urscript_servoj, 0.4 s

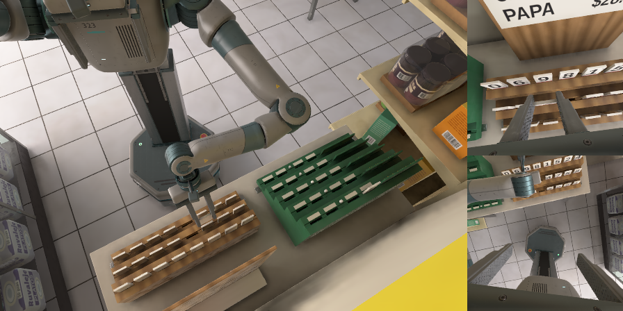R joints 133 10 -80 101 -44 96 -82, 358 53 643, 0 0 -100, 0 -100 0, 128. L joints 70 37 -80 115 48 -96 94, 631 192 205, 41 15 -90, 35 -94 0, 43. Torso joints 829. Base. Camera 867 236 1150, -42 7 -90, 14 99 1
servoj([2.3298, 0.1699, -1.3912, 1.7625, -0.7729, 1.6808, -1.4315]) # right
rq_move(0) # right
servoj([1.2168, 0.6503, -1.4028, 2.0152, 0.8401, -1.6812, 1.6420]) # left
rq_move(170) # left
set_torso([0.829])
set_base([0.000, 0.000, 0.0000])

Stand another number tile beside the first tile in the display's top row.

servoj([1.2393, 0.9118, -1.3384, 2.0678, 0.9273, -1.5887, 1.4614]) # left
rq_move(190) # left
set_base([0.000, 0.000, 0.0001])
